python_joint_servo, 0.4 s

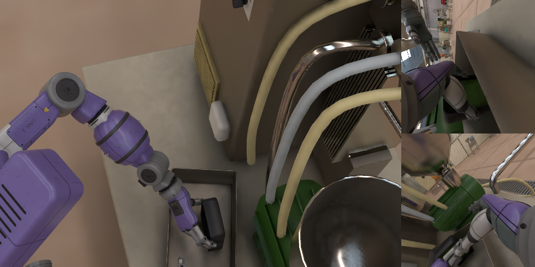R joints 48 22 -23 133 0 -72 112, 559 -81 812, 60 71 -37, 70 -69 -19, 96, tips 15 -12 123, 21 106 124, 4 106 125, -13 107 122. L joints -61 135 70 95 115 -7 -98, 624 74 693, 74 -17 -66, 21 98 -1, 96, tips 14 7 124, 22 -103 125, 4 -113 124, -12 -117 114. Torso joints 239. Camera 369 -385 2405, 17 38 -91, 96 -27 6
right.servo_j([0.844, 0.384, -0.406, 2.329, 0.007, -1.250, 1.950])
right.gripper.move(0.096)
right.move_thumb(0.015, -0.012, 0.123)
right.move_index(0.021, 0.106, 0.124)
right.move_middle(0.004, 0.106, 0.125)
right.move_ring(-0.013, 0.107, 0.122)
left.servo_j([-1.066, 2.353, 1.214, 1.658, 2.006, -0.117, -1.716])
left.gripper.move(0.096)
left.move_thumb(0.014, 0.007, 0.124)
left.move_index(0.022, -0.103, 0.125)
left.move_middle(0.004, -0.113, 0.124)
left.move_ring(-0.012, -0.117, 0.114)
torso.move(0.239)

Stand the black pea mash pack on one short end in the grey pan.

left.servo_j([-1.075, 2.349, 1.225, 1.658, 2.006, -0.118, -1.723])
left.move_thumb(0.015, 0.008, 0.123)
left.move_middle(0.004, -0.114, 0.124)
